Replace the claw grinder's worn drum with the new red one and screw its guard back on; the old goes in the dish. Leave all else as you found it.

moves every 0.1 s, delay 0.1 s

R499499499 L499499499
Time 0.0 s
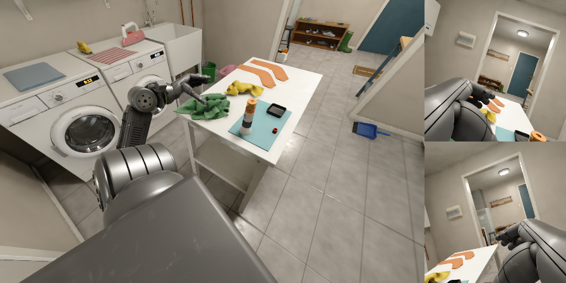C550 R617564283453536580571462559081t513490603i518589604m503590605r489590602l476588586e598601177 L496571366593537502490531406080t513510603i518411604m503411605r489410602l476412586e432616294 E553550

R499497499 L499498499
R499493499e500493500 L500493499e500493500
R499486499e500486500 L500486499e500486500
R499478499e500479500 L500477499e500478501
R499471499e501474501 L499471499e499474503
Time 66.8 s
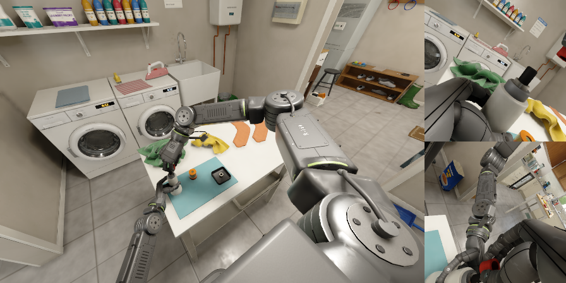C544 R463619339480598505453495412011t513525605i520547606m506551605r491536547l482535543e549558340 L461649342567525569571502430025t514481605i520445605m506442605r491464547l482465543e449632221 E467543

hold
R499501499
hold
hold
R499502499499500497500
R498504500498500494500
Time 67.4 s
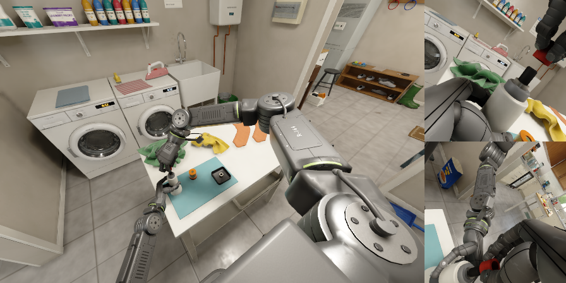C544 R460621339480598506453495412011t513525605i520547606m506551605r491536547l482535543e546560340 L461649342567525569571502430025t514481605i519444605m506441605r491464547l482465543e449632221 E467543

R497506500498500494500
R498507499
R499509499
R501511499
R501512499
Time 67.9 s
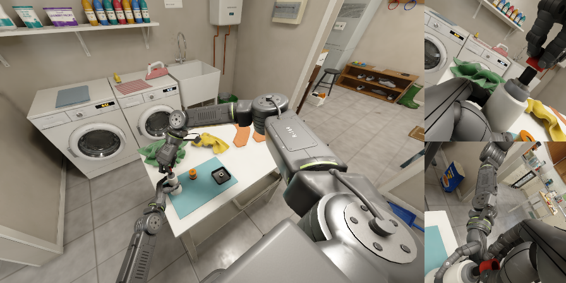C544 R459624340485599504453496412011t513525605i520547606m506551605r491536547l482535543e542561340 L461649342567525569571502430025t514481605i519444605m506441605r491464547l482465543e449632221 E467543

R500512499
hold
R500504498
hold
hold
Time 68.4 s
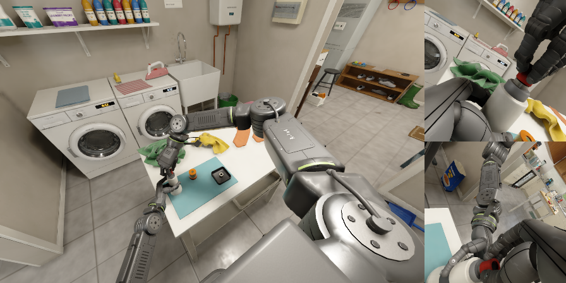C544 R460628340485599504453496412011t513525605i520547606m506551605r491536547l482535543e541563339 L461649342567525569571502430025t514481605i519444605m506441605r491464547l482465543e449632221 E467543

R500500499
hold
Rt501507498i499497499m499497499
Rt500499500i500499500m500499500
Ri500501500m500501500
Rt500499500i500502500m501502500 Lt499489497i500505498m499504498r500500499
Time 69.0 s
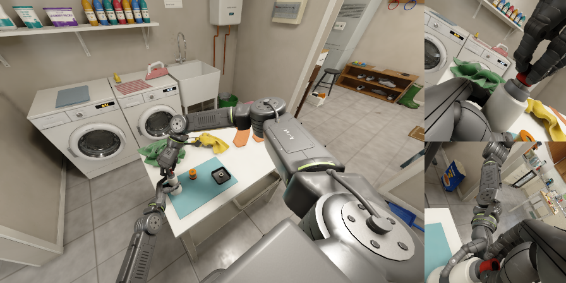C544 R459629340485599504453496412013t512523605i521548606m505552605r491536547l482535543e541563339 L461649342567525569571502430025t514481605i519444605m506441605r491464547l482465543e449632221 E467543

Rt500499500i500503500m500503500
Rt500497500i500503500m500503500
Rt500494500i500510499m500506500r500500502l500499503
Rt500497500i499509499m500504500r500499503
Rt500499500r500498506l501498505
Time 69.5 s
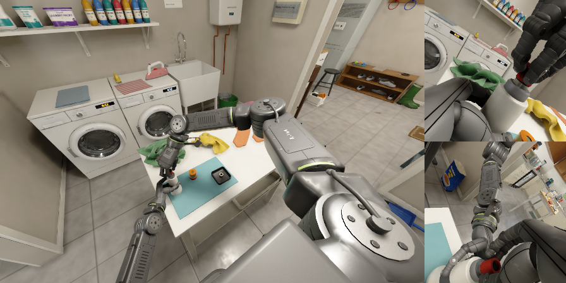C544 R460629340485599504453496412024t512519605i521554606m506557605r491536548l482534544e541563339 L461649342567525569571502430025t514481604i520445605m506442605r491464547l482465543e449632221 E467543

Rt500501500r500499503l500500503
R499497499499502498500l500500502
R498492500498506494500r500500502l500500501
R497489501497508490500l500500501
R497487501497509489500
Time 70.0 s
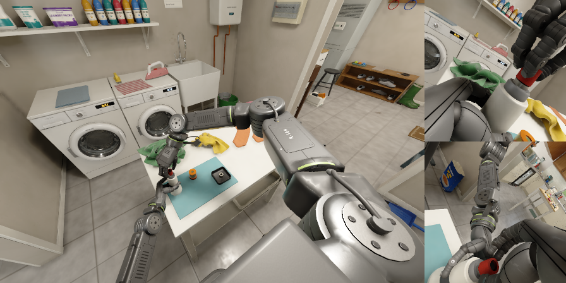C544 R459627340489599503450497414027t512520605i520559605m506558605r491534553l481533548e541563339 L461649342567525569571502430025t514481604i520445605m506442605r491464547l482465543e449632221 E467543

R498489501497508490500r500500502l501500501e487489500
R499492500e491492500
hold
R500498499l500499501
Lt498489498m500504499
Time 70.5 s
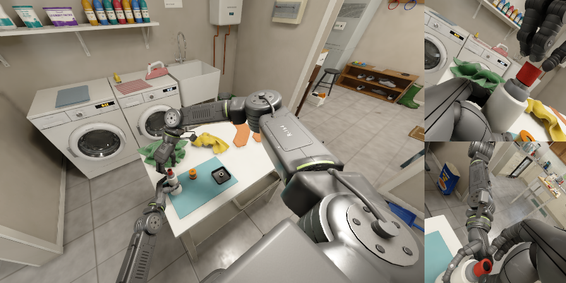C544 R459624340500600500442500418026t512520605i520559605m506558605r491534555l482533550e537558339 L461649342567525569571502430025t514481604i520445605m506442605r491464547l482465543e449632221 E467543

hold
Rt500504500i500498500m500497500
R500500499t500506500i500496500m500495500
R500501499t500506500i500496500
Rt500506500i500496500m500495500
Rt500506500i500496500m500495500
R500500498t500506500i500496500m500495500
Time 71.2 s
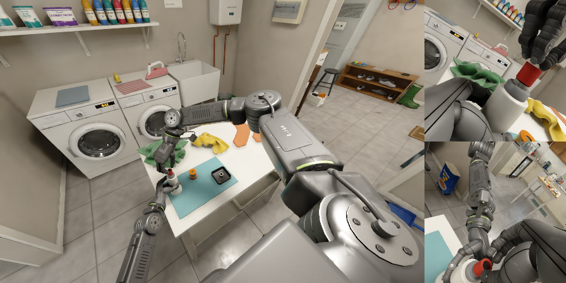C544 R459624341500600500442500418017t513525605i520555605m506554605r491534555l482532550e537559339 L461649342567525569571502430025t514481604i520445605m506442605r491464547l482465543e449632221 E467543

Rt500506500i500495500m500495500
Rt500506500i500495500m500495500
Rt500506500i500495500m500495500
Ri500495500m500495500
Rt500503499i500499500m499499500
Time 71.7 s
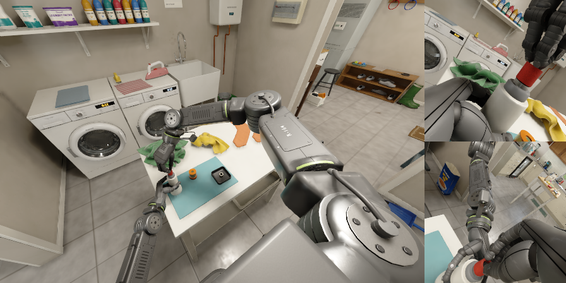C544 R459624340500600500442500418000t513534605i520548605m506545605r491534555l482532550e537559339 L461649342567525569571502430025t514481604i520445605m506442605r491464547l482465543e449632221 E467543

R500502499t501508497i499498499m499498499
R500504499t501511495i499497498m499497497r500500498l501500498
R500506498t501512495
R500508498t501512496i500497499m500496498r500500498
R500509498t501513495r500500498l501500498
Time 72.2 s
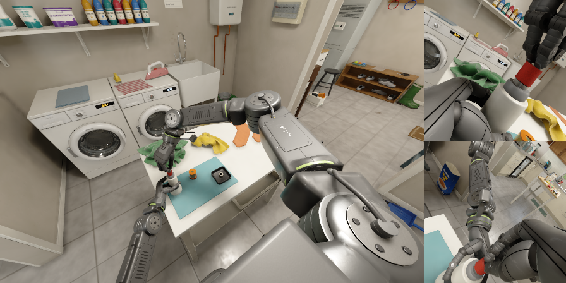C544 R459625341500600500442500418000t512536604i519545604m505543604r491534554l482533549e537559340 L461649342567525569571502430025t514481604i520445605m506442605r491464547l482465543e449632221 E467543

R500510499r500500498
R500510499r500500498l501500498
R500511499
R500511498r500500498l500500498
R500510498
R500506498
R500502498t502514495r500501498l500501499
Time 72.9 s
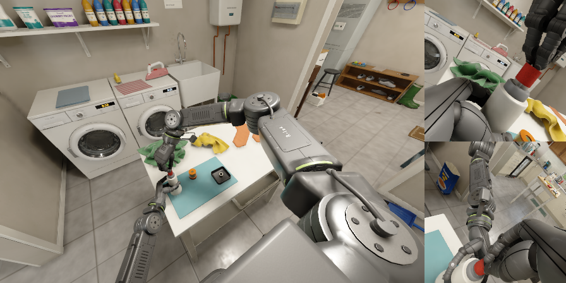C544 R459625341500600500442500418000t512535605i519543604m505541604r492534550l483533545e536560340 L460649343567525569571502430025t513481604i520445605m506441605r491464547l482465543e448632222 E467543

R500497498
R500493498
R500492498i499498499r500501499l500501499
R500492498r500501499 Lt498489498i500503500
hold
